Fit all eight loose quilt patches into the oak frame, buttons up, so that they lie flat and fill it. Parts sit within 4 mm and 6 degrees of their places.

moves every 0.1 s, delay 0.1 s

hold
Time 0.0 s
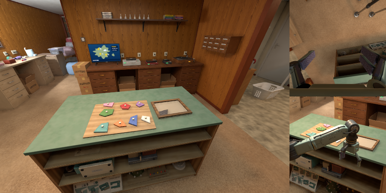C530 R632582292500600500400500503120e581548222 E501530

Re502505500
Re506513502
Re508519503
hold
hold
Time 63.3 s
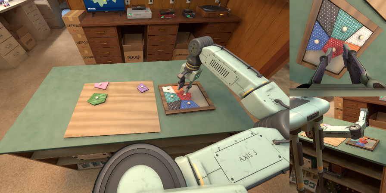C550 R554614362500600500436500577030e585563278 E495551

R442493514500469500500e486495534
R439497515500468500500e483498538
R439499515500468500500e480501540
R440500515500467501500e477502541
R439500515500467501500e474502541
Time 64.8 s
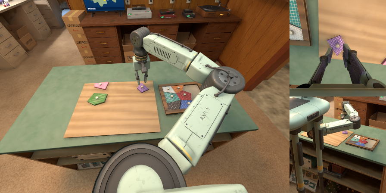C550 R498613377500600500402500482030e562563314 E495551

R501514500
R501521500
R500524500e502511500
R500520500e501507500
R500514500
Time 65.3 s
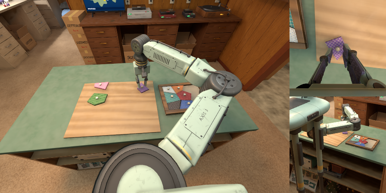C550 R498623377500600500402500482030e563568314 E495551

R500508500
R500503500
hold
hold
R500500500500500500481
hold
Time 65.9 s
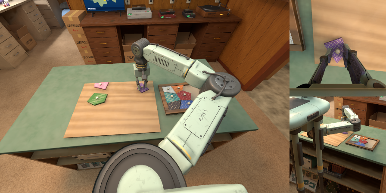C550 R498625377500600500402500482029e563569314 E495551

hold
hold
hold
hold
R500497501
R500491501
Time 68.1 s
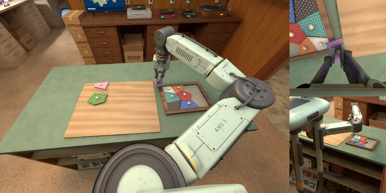C550 R530612376500600500403500523012e576563297 E495551

R558500499500522500500e513501478
R559501499500522499500e510500482
R558502499500522499500e509500482
R553503499500520499500e506499488
R548504499500519500500e505501490
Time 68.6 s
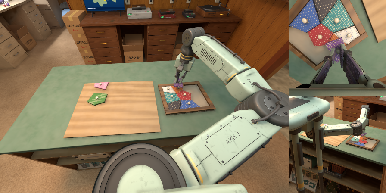C550 R559613375500600500419500559012e581563287 E495551

R534504500500513500500
R522505500500509499500
R510508500500504499500
R504511500
R501508500
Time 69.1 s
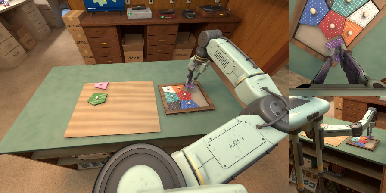C550 R573616375500600500431500573012e582565286 E495551

R500503500
hold
R499500500
R499501500
R499506500
R500512500500499500500
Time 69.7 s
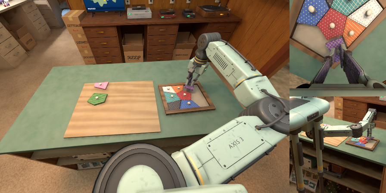C550 R573617375500600500431500572012e582566285 E495551

R500514500
R500512500
R500509499
R500507500
R497505501
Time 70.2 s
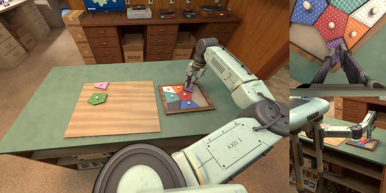C550 R573623375500600500430500572012e583569285 E495551

R495504501e499497502
Re500497499
hold
hold
hold
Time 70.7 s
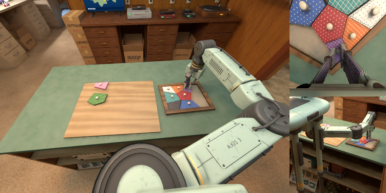C550 R571625375500600500430500572012e583569285 E495551

R500501500500500500514
hold
hold
hold
hold
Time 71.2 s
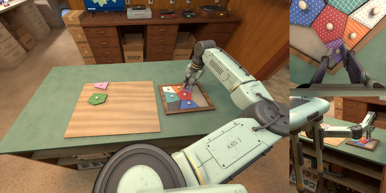C550 R571625375500600500430500572026e583569285 E495551

hold
R500498500
R500492500
R498484500500500500504
R492478499500498500500
R483476498500495500500
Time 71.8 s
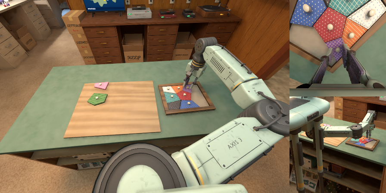C550 R570619375500600500430500571029e582567285 E495551

R469480495500491500500e498488501
R455484493500487500500e497489503
R447490492500485500500e496494507
R441495491499483501500e494497512
R440499491499483501500e493498514
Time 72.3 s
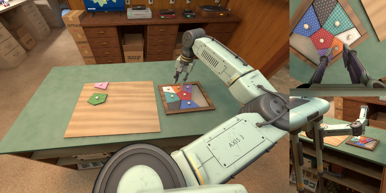C550 R547612372500600500416500553030e581562288 E495551

R440500491500483500500e491499517
R439500491500482500500e489500520
R440500491499483501500e487498522
R440500491499483501500
R439500491500483501500
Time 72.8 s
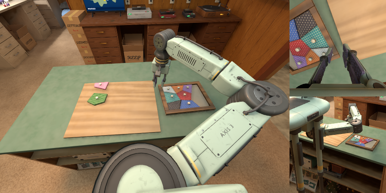C550 R516612367500600500403500525030e574561299 E495551

R440500490500483501500
R439500490500482500500e476499530
R440500491500483500500e471494531
R440500491500483501500e468495531
R440500491500483501500
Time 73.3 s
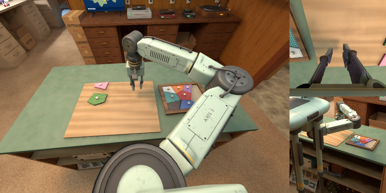C550 R485612363500600500400500494030e561560315 E495551

R441500491500483501500
R440500491500483500500e458499530
R440500491500483500500e457497527
R440500490500482501500e454498525
R440501490500482501500e452501523
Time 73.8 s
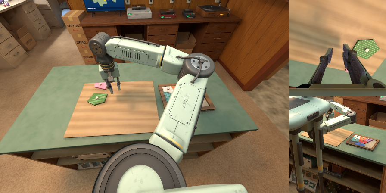C550 R454612358500600500407500464030e539559330 E495551

R444502492500484501500e453501519
R450502493500486501500
R464502495500490500500
R477502496501494500500
R490502498501497501500
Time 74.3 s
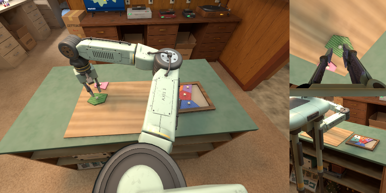C550 R432613355501600500417501445030e520560337 E495551

hold
hold
hold
R500509500
R500518500
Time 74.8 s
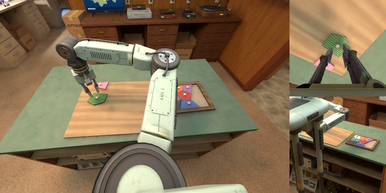C550 R431614355500600500417500444030e520561337 E495551

R500524500
R500522500e501508501
R500517499
R500511500
R500505500
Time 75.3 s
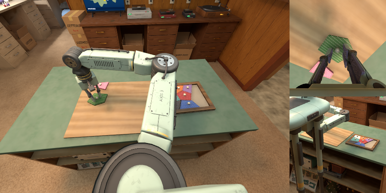C550 R431624355500600500417500444030e520566338 E495551

hold
R500500500
R500500500500500500482
hold
hold
hold
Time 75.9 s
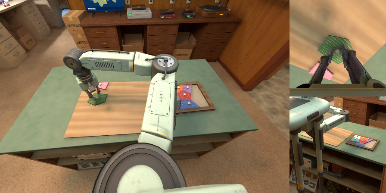C550 R431625355500600500417500444019e520566338 E495551

hold
R500500500500500500497
R500497500
R500491500
R500484500500500500496
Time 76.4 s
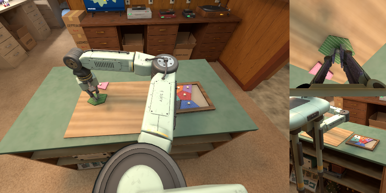C550 R431624355500600500417500444012e520565338 E495551

R500479500500500500509
R500482500500500500490
R500491500500500500509
R500498500
hold
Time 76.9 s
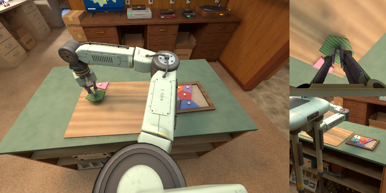C550 R431617355500600500417500444012e520563337 E495551

hold
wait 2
R508495500500502500500e508494497
R519490500500505500500e517491494
R535488500500509500490e531493490
R549491500499513500500e543496485
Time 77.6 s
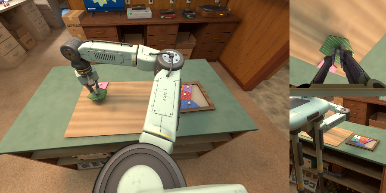C550 R439613355500600501414500450012e527560335 E495551

R558496500499515500500e552498479
R564498500499516499500e554499474
R565499500499517499510e553501470
R567499500500518499500e553502465
R565500499500517500500e548501462
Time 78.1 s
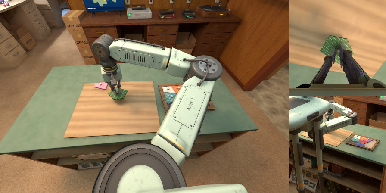C550 R470612354499600501403500477016e554560321 E495551

R566500499499517499496e546502459
R567500499499517499500e542503457
R566500499499517499500e538505456
R566501500500517499500e533502455
R564500500500517500500e528502456
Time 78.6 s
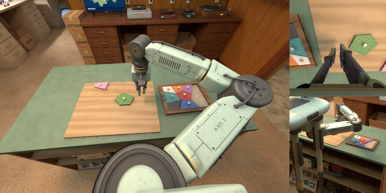C550 R504612353500600500400500507012e575562298 E495551

R565500500500517500500e524503457
R547500500500512499500
R521501500500505499500
hold
R499500500
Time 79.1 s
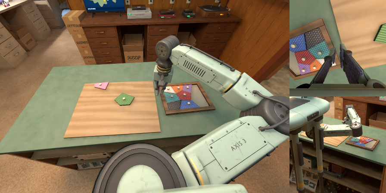C550 R523612353500600500403499524012e582563285 E495551

R499500500500500500519
R493499500500498500500
R484499500500495500500
R469500499500491500500
R457500499500488500500e485497528
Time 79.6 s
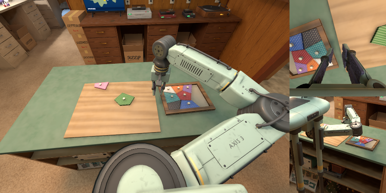C550 R517612353500600500401500517031e580563289 E495551

R446500499500485500500e479496536
R442500500500483500500e474496540
R441501500500483500500e470497541
R441501499500483500500e467497540
R445501499500484500500e467498536
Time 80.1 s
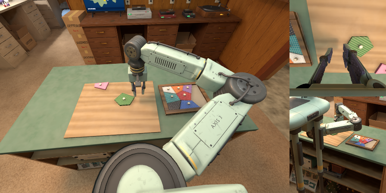C550 R488613353500600500401500489031e566561309 E495551

R451502499500485501500e468500531
R464503499500489501500e475500522
R477503500500493500500
R490501500
R496500500
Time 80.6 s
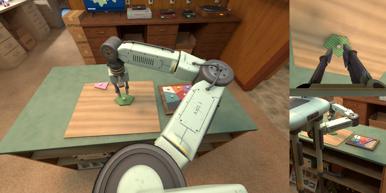C550 R471613353501600500404501472031e555561320 E495551

hold
hold
R501509500
R501519500
R501524500
R500522500
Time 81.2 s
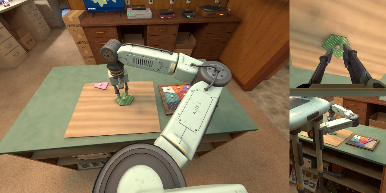C550 R471618353500600500404500472031e555564320 E495551

R500517500
R500512501
hold
R500502500
hold
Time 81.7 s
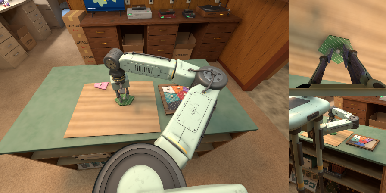C550 R471625353500600500404500472031e556567321 E495551

R500500500500500500481
hold
hold
hold
hold
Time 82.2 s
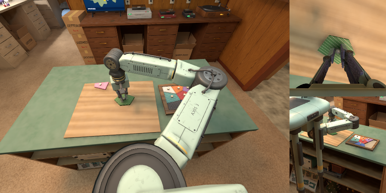C550 R471625353500600500404500472013e556567321 E495551

hold
R500497500
R500491500500500500497e500492499
R500484500500500500496
R500479500500500500508
R500482500
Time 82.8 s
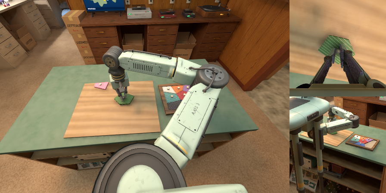C550 R471620353500600500404500472012e555564320 E495551

R500490500
hold
R500500500
hold
hold
hold
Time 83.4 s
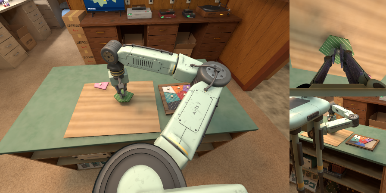C550 R471617353500600500404500472012e555563320 E495551

R508495500500502500500
R519490500500505500500
R536488500500509501500e526495476
R549492500500513500500e534496467
R559495500500516500500e537499460
R564498500499517500500e535501457
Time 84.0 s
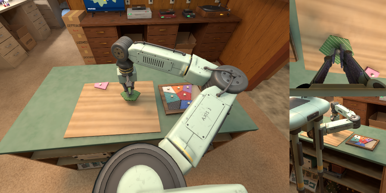C550 R487613353500600501401500486012e568562307 E495551

R567499500499518500490
R567500500500518499500
R565500500500517499500e524503457
R565500500500517499500e520501458
R566500500500517499500e516501461
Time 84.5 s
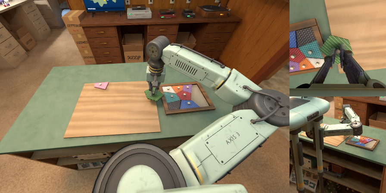C550 R521613352499600500401499517011e583564284 E495551

R565500500500517499510e513504465
R566500500499517500500e510501468
R565500500500517500500
R565501500500518499495
R565502500500518499500e504501481
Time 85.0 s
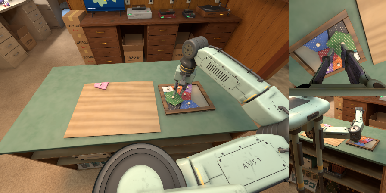C550 R555612352499600500411499546021e588565268 E495551

R562504500500516499500e503500484
R555504500500514499500e502501489
R539505501500511499500e501502495
R526506501500507499500
R511509501500503499500
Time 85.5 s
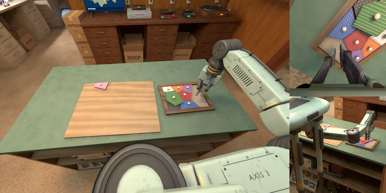C550 R581614352499600499425500567011e588566263 E495551

R504510500
R499508500
R499503500
hold
hold
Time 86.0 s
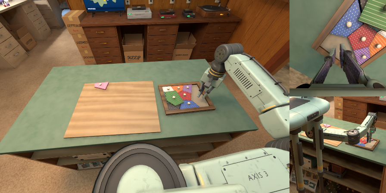C550 R583618352500600499426500568011e589568262 E495551

R493490500500496500519
R484481499500490500500
R469479498500482500500e498488504
R457484497500475500500e498491506
R447489497500470500500e498496509
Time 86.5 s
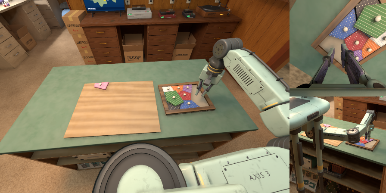C550 R574611351500600500416500554026e588564264 E495551

R445494497500468500500e498500512
R446498497500469501500e497500515
R451499498500472501500
R464500498500480501500
R477500499500487501500
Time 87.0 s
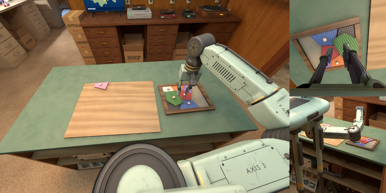C550 R548609350501600500400501504030e587564270 E495551

R489500499500493501500
hold
hold
hold
hold
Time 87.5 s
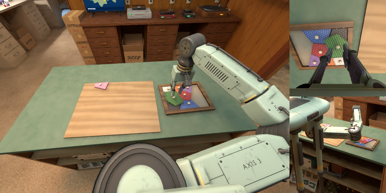C550 R544609350500600501400500495030e587565271 E495551

R500510501505500503500
R500519501510500505500
R501524501513501507500
R500522501513500507500
R500517501e503520479
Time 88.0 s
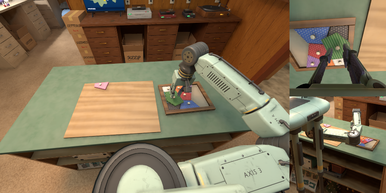C550 R544616350493599514400493496030e589577261 E495551

R500511501503500501500e501508492
R500505500e500502499
Re500501499
hold
R500500500500500500481
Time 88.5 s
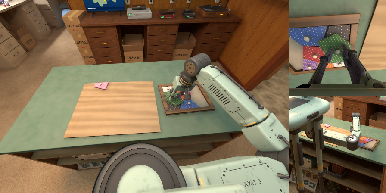C550 R544621350490598519401491495030e589579259 E495551

hold
hold
hold
hold
hold
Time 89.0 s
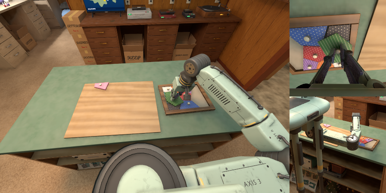C550 R544621350490598519401491495013e589579259 E495551

R500499500
R500494500
R500487500
R500481500
R500480500
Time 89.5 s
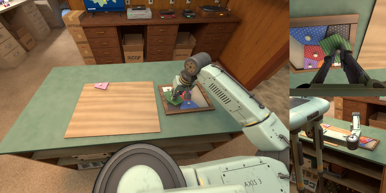C550 R544617350490598519401491495012e589577260 E495551

R500486500
hold
hold
hold
hold
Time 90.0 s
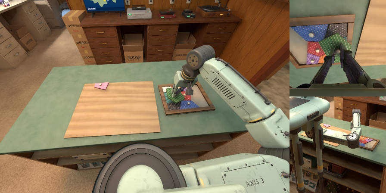C550 R544613350490598519401491495012e589576260 E495551

R507501500498502499500
R517502501495504498500e500490501
R531502502493508497500
R543502502493510497500
R552503502493513497500
R556504502493514497500e500493498
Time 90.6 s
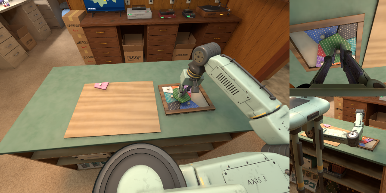C550 R558614351495599510400495507012e589572261 E495551

R553503502493513497500e499490503
R548503502493512498500e499491506
R535502502496509499500
R522503501499506499500
R510506501
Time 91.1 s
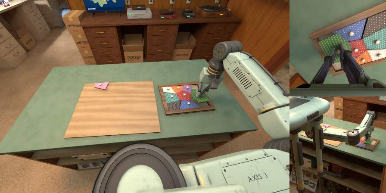C550 R582615351499600500404499528012e589570262 E495551

R503509501
R500507500
R500503500
hold
hold
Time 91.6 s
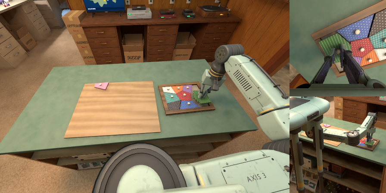C550 R583618352500600501404499529012e589571262 E495551

R500506500
R500512500
R500514500
R500511500
R500509500
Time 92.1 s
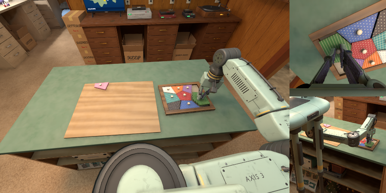C550 R583623352500600501404499529012e589574262 E495551

R500507499
R501506498e500498499
R501504496e501498496
hold
hold
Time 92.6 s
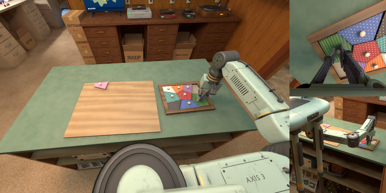C550 R583625351500600501404499529012e589574260 E495551

hold
R500500500
hold
hold
R501501499499499500500
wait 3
